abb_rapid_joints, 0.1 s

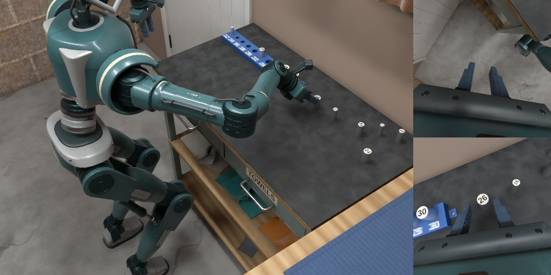R joints 87 61 -101 99 -135 51 -113, 602 -348 865, 70 -11 -71, -16 -99 0, 44. L joints 93 83 -98 129 83 -82 -14, 350 335 865, 10 0 -100, -86 -51 -8, 30. Torso joints 319. Base. Camera -279 -1203 1884, 34 62 -71, 84 -54 -6
T_ROB_R: MoveAbsJ [86.9,61.2,-100.7,99.2,-135.3,51.5,-113.2], vmax, fine, tool0;
T_ROB_R: g_MoveTo 44.1;
T_ROB_L: MoveAbsJ [93.3,83.4,-98.1,128.7,83.3,-82.0,-13.5], vmax, fine, tool0;
T_ROB_L: g_MoveTo 30.0;
Set_torso [318.9];
Set_base [0.0,0.0,0.0];

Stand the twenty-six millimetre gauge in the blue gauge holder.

T_ROB_R: MoveAbsJ [87.1,61.2,-101.0,98.8,-135.2,51.5,-113.1], vmax, fine, tool0;
T_ROB_L: MoveAbsJ [93.5,83.5,-97.9,128.8,83.6,-82.3,-13.6], vmax, fine, tool0;
Set_torso [317.3];
Set_base [0.1,0.0,0.0];
